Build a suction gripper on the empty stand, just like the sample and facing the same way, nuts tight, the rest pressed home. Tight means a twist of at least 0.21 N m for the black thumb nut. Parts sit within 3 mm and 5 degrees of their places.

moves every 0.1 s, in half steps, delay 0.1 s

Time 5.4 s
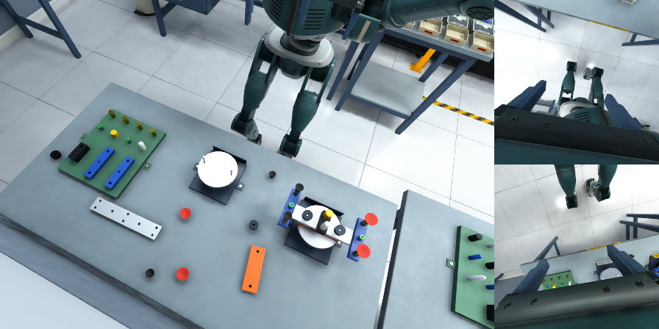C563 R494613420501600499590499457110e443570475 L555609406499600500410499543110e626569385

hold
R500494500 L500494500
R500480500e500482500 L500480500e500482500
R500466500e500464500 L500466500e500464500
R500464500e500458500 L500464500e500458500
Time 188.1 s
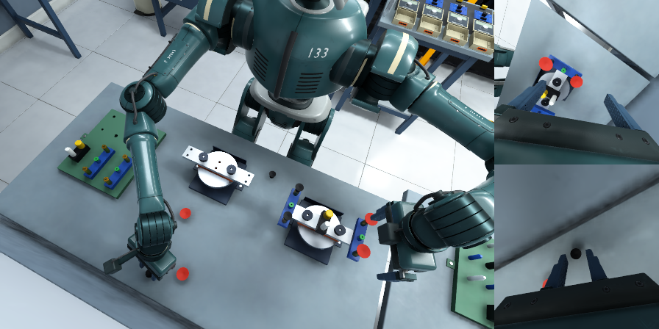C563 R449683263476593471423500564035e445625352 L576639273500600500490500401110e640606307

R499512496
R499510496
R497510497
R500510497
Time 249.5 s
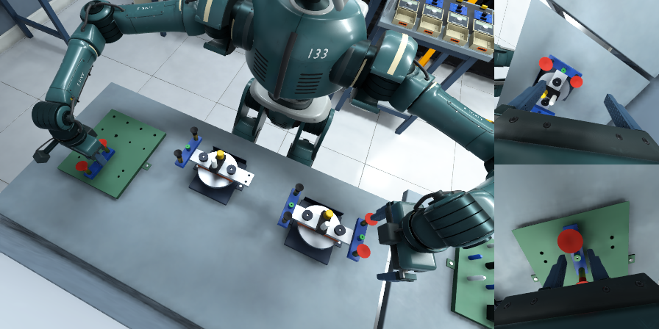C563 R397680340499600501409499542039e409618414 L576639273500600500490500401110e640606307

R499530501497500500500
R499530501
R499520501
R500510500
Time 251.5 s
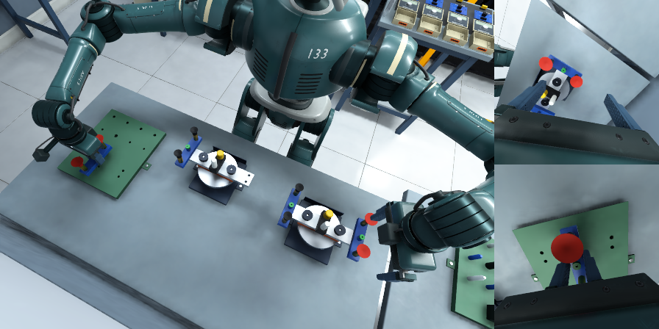C563 R397678340499600499409500542025e409617415 L576639273500600500490500401110e640606307

R561426490
R582446488
R595460487e500486480
R599468485e501488470
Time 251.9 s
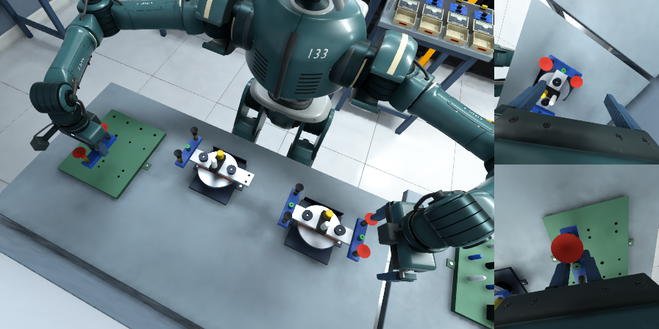C563 R409662339499600499409499542025e409614414 L576639273500600500490500401110e640606307

R602472485e503492463
R602472485
R600470484
R600470484
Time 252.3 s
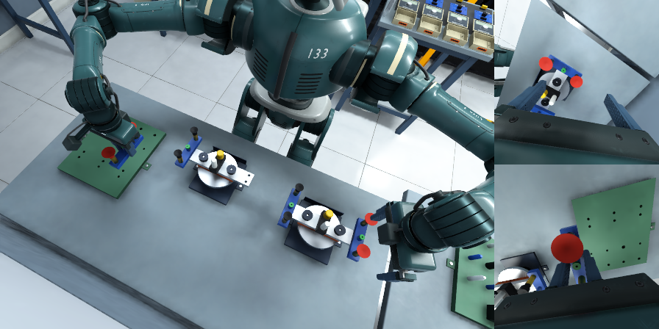C563 R432656336499600500409500542025e409611407 L576639273500600500490500401110e640606307

R600470484500500500500
R600470487
R599470485
R599472485e528474429
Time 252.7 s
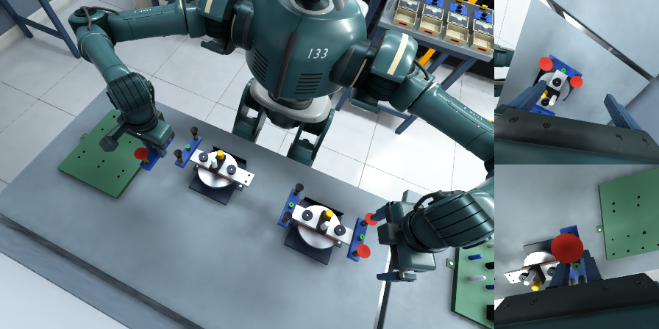C563 R454649332499600500409499542025e412610393 L576639273500600500490500401110e640606307

R602472485e533456429
R602470485e540458428
R600470484e546468428
R599472485e555472427
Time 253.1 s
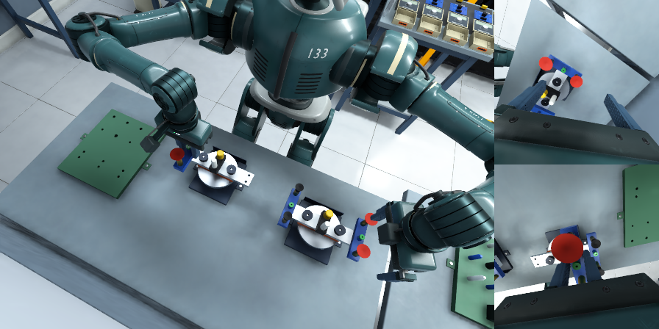C563 R476643329499600500409499542025e419602377 L576639273500600500490500401110e640606307

R600470487e563466430
R600474487e567450440
R596496485e566462447
R585526485
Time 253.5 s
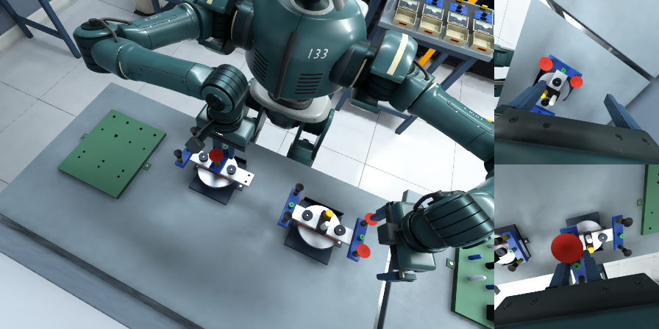C563 R498637326499600501409499542025e433594362 L576639273500600500490500401110e640606307

R554562491499500499500
R523588497
R504588501
R499574501
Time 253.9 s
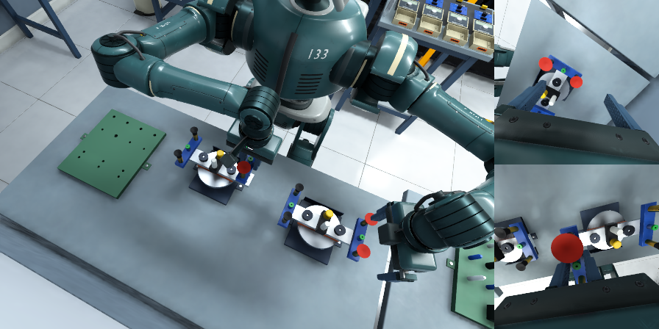C563 R511649324500600501409499542025e441597354 L576639273500600500490500401110e640606307

R499552499
R500534500
R500522500
R499516501
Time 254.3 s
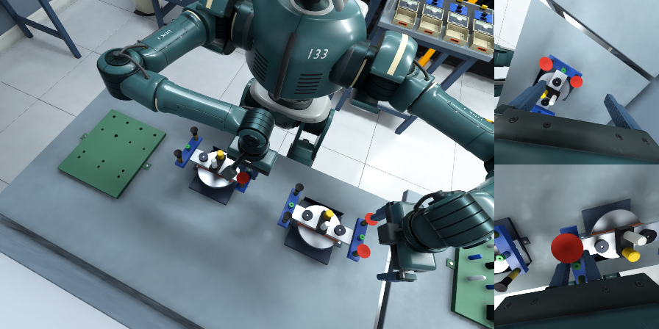C563 R511662324500600501409500542025e441604353 L576639273500600500490500401110e640606307

R500508500
R500502500
hold
hold
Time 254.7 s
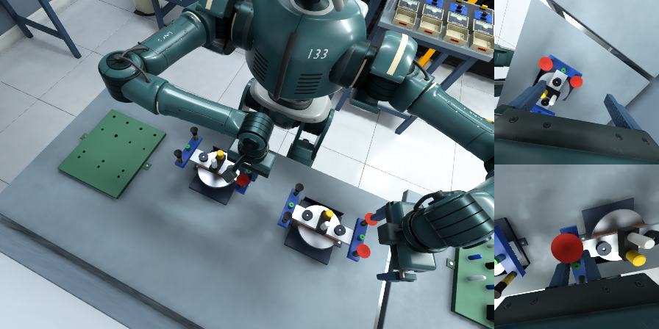C563 R511664324500600501409500542025e441605353 L576639273500600500490500401110e640606307

hold
R500500500
R499502501
R499506501
R499506501
R499506501
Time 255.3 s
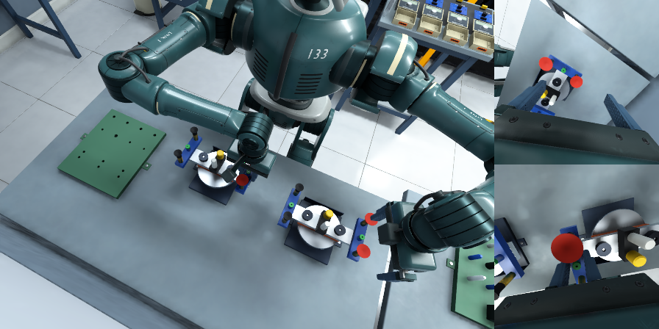C563 R511665325500600500409500542025e441606353 L576639273500600500490500401110e640606307

R499508501
R500508500
R501508501
R501510501
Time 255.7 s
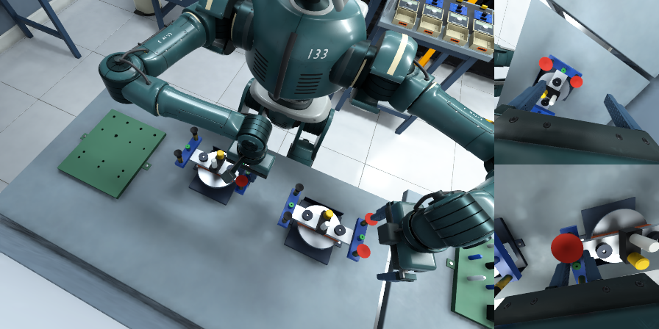C563 R510667325500600501409500542025e441607353 L576639273500600500490500401110e640606307

R500510500
R500508500
R500508500
R500514500
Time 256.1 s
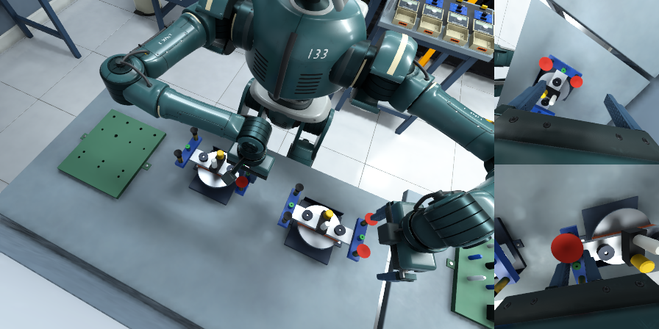C563 R511668325500600500409500542025e441608353 L576639273500600500490500401110e640606307

R500518500
R500520500
R500518500500500500500
hold
hold
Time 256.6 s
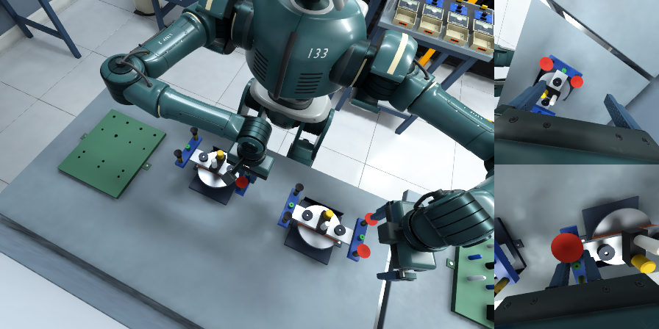C563 R511669325500600500409500542025e441608353 L576639273500600500490500401110e640606307

R500510500
R500504500
R500500500
R500496500
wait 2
R500496500500500500510
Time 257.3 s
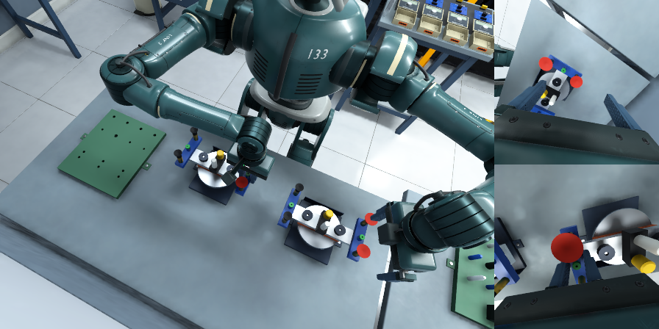C563 R511669325500600500409500542025e441608353 L576639273500600500490500401110e640606307

hold
hold
hold
hold
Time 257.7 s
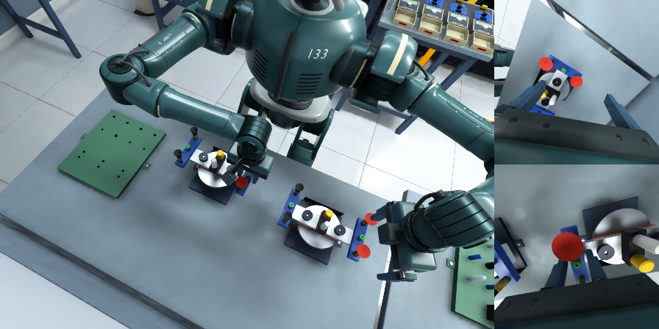C563 R511668325500600500409500542035e440608353 L576639273500600500490500401110e640606307

hold
R500482500
R497460500
R486438503
R469424509
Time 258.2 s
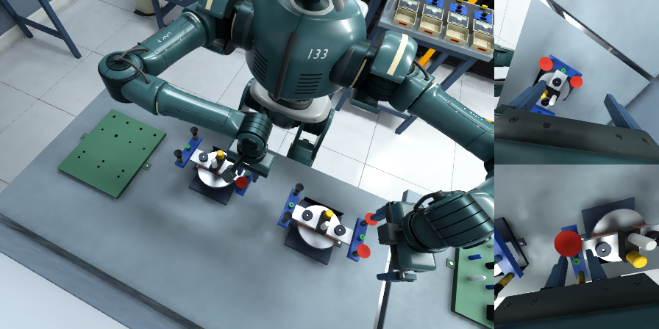C563 R510664325500600500409500542035e440605354 L576639273500600500490500401110e640606307

R441438517
R418460523
R404478526
R403488528
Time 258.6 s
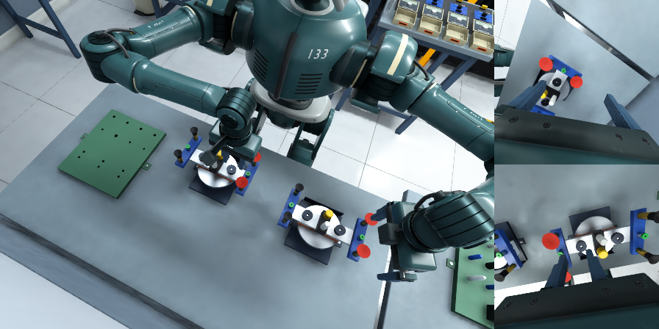C563 R498651328500600500409500542035e431599363 L576639273500600500490500401110e640606307

R401492529
R401492529
R403492528e455500588
R403492528501502501500
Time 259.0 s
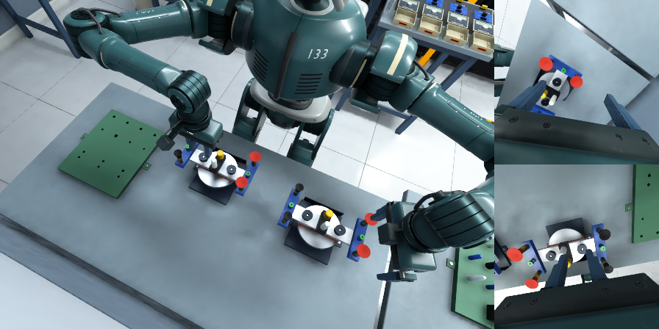C563 R476648334501600500409501541035e417601381 L576639273500600500490500401110e640606307

R401490526
R400490528
R401490529
R403492528
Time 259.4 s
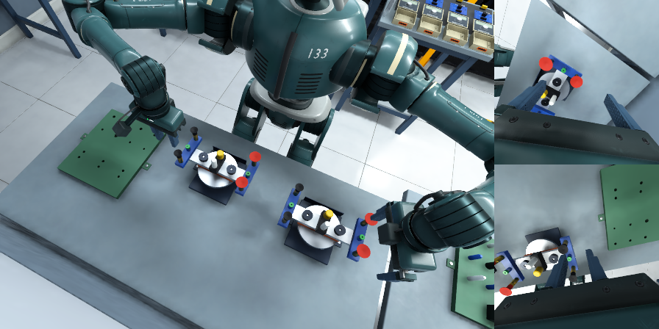C563 R455646340500600500409500542035e410602401 L576639273500600500490500401110e640606307

R403492528503500500500
R403492528
R403492528
R405492528
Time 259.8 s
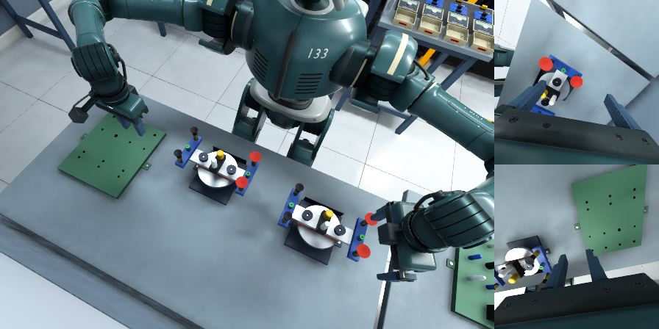C563 R433644346501600500409500542035e409604416 L576639273500600500490500401110e640606307

R417494525
R431498519
R451504513
R472508509
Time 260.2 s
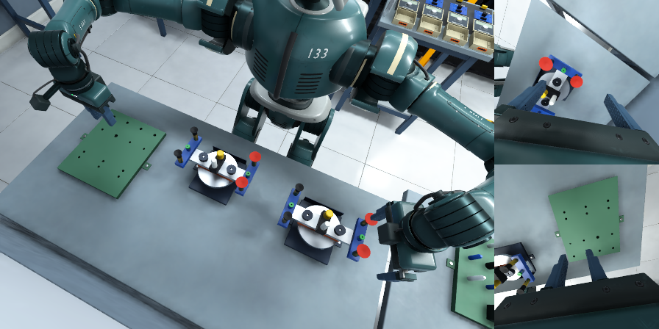C563 R414643351500600500409500542035e409605425 L576639273500600500490500401110e640606307

R487506504
hold
hold
hold
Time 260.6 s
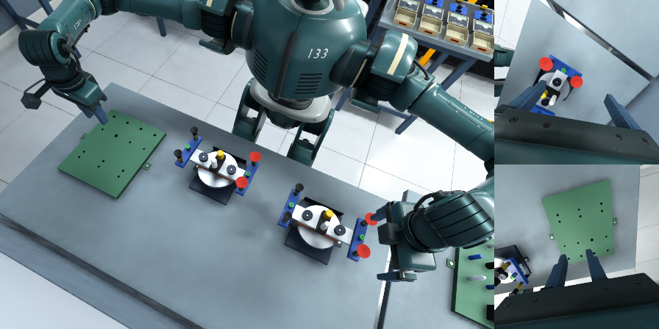C563 R410644353500600500409500542035e409606426 L576639273500600500490500401110e640606307

hold
hold
hold
hold
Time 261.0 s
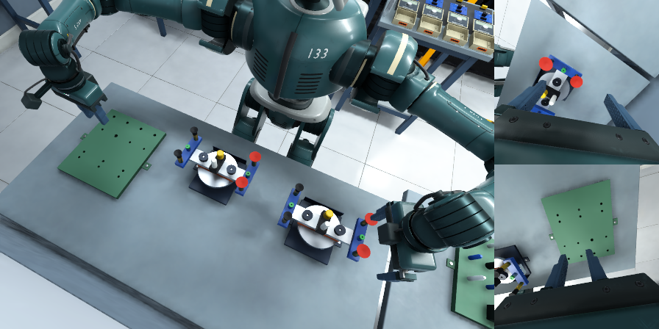C563 R410644353500600500409500542035e409606426 L576639273500600500490500401110e640606307

hold
hold
hold
hold
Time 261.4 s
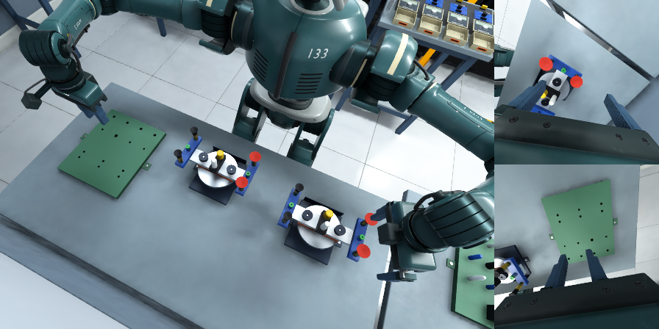C563 R410644353500600500409500542035e409606426 L576639273500600500490500401110e640606307

done
